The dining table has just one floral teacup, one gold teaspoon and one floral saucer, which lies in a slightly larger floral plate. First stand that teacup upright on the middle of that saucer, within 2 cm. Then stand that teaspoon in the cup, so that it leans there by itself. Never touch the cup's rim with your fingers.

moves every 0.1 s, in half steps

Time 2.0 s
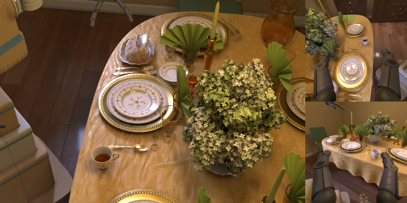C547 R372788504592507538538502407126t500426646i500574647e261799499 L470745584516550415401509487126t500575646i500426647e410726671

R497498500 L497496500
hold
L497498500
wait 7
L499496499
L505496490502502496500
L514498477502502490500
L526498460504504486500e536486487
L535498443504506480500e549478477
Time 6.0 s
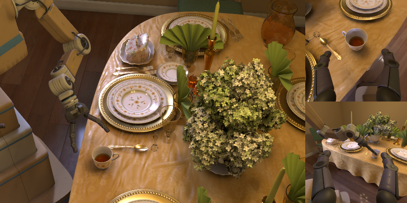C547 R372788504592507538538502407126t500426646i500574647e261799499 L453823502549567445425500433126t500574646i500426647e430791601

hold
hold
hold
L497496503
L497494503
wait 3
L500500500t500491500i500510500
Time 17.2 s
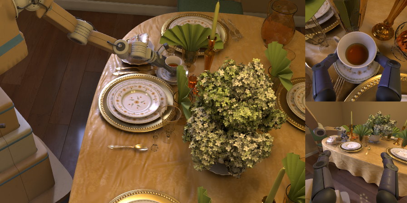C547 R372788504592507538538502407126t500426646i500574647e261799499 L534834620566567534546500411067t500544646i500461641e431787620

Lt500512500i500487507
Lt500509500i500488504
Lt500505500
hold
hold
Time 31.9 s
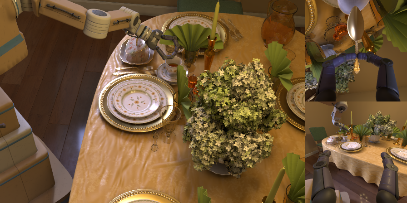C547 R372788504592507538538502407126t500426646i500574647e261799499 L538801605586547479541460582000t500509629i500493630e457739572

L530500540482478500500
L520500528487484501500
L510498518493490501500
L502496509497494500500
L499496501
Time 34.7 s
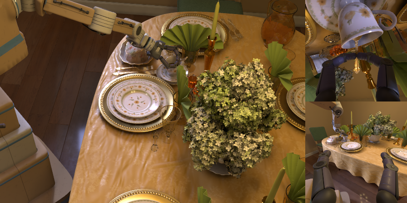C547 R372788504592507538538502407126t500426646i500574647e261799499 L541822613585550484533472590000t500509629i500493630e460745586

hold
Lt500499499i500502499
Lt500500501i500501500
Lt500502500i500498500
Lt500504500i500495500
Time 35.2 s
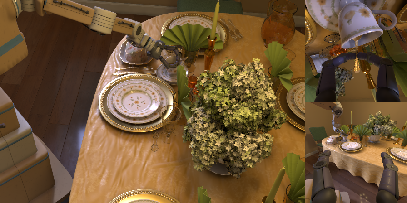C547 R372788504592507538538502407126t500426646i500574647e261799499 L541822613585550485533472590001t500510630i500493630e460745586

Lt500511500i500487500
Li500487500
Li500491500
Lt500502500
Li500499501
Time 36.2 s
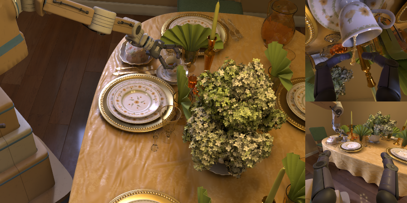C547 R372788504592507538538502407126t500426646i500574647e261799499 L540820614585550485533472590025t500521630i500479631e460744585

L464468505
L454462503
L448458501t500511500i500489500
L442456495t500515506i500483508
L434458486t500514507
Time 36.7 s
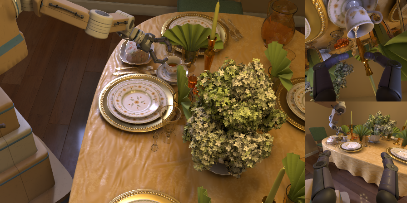C547 R372788504592507538538502407126t500426646i500574647e261799499 L528811614585551485533472590042t500530632i500471633e457743575

L428460479
L429462477t500503502
L437468481
L453476486i500499500
L468484488499502499500
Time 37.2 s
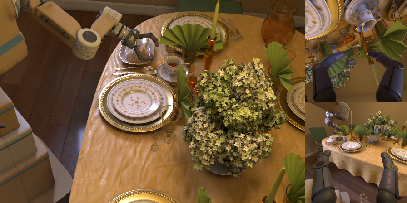C547 R372788504592507538538502407126t500426646i500574647e261799499 L512803609585551485533472590058t500537637i500463639e445758562

L481490493t500501501
L490494498
Lt500501501
hold
hold
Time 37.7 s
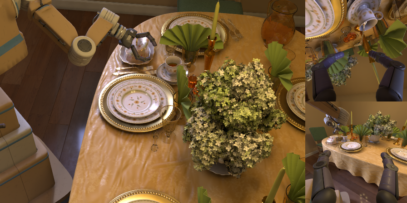C547 R372788504592507538538502407126t500426646i500574647e261799499 L510802608585550484533472590060t500538638i500462639e442764561

hold
hold
hold
hold
hold
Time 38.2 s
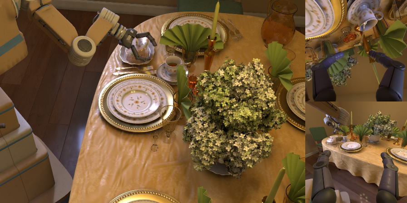C547 R372788504592507538538502407126t500426646i500574647e261799499 L510802608585550484533472590060t500538638i500462639e442764562

hold
hold
hold
hold
hold
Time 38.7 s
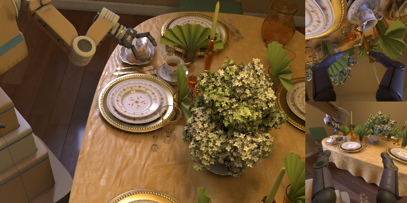C547 R372788504592507538538502407126t500426646i500574647e261799499 L510802608585550484533472590060t500538638i500462639e442764562

hold
hold
hold
hold
hold
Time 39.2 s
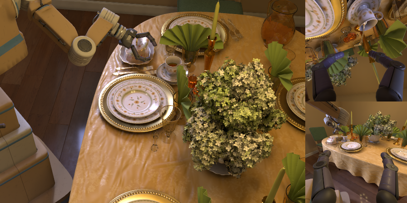C547 R372788504592507538538502407126t500426646i500574647e261799499 L510802608585550484533472590060t500538638i500462639e442764562

done
